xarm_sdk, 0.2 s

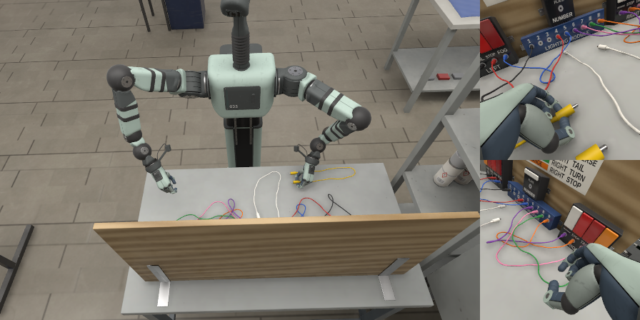R 403 -286 147, -11 41 -91, 97 26 0, 10, tips 14 23 91, 14 55 92, 5 37 62, -8 34 55. L 317 239 5, 6 -52 -85, -100 -9 -1, 2, tips 15 -28 90, 15 -50 91, 5 -37 54, -8 -34 49. Base. Camera 1077 -1 1247, -59 -1 -81, 2 100 -3
right.set_servo_cartesian([403.3, -286.4, 147.0, -179.9, -25.0, 105.0])
right.set_gripper_position(105)
right.move_thumb(14.2, 23.5, 90.7)
right.move_index(14.4, 55.1, 91.8)
right.move_middle(5.5, 36.9, 61.9)
right.move_ring(-8.4, 33.6, 55.2)
left.set_servo_cartesian([317.1, 239.3, 4.6, -179.3, -31.3, -85.0])
left.set_gripper_position(26)
left.move_thumb(14.9, -28.4, 89.6)
left.move_index(15.4, -50.0, 91.1)
left.move_middle(5.3, -36.9, 53.9)
left.move_ring(-8.0, -34.4, 48.6)
base.move(0.0, 0.0, 0.0)

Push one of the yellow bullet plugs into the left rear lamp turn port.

right.set_servo_cartesian([403.2, -286.5, 147.0, -179.8, -25.0, 105.0])
right.set_gripper_position(110)
right.move_thumb(14.3, 23.5, 90.7)
right.move_index(14.3, 54.9, 91.8)
right.move_middle(5.4, 36.7, 61.9)
right.move_ring(-8.4, 33.8, 54.6)
left.set_servo_cartesian([330.5, 251.3, 38.2, -179.8, -31.7, -83.8])
left.set_gripper_position(0)
left.move_thumb(15.9, -36.3, 86.6)
left.move_index(16.5, -42.2, 87.2)
left.move_middle(5.3, -37.6, 53.0)
left.move_ring(-8.0, -35.4, 47.3)
base.move(0.1, 0.0, 0.0)
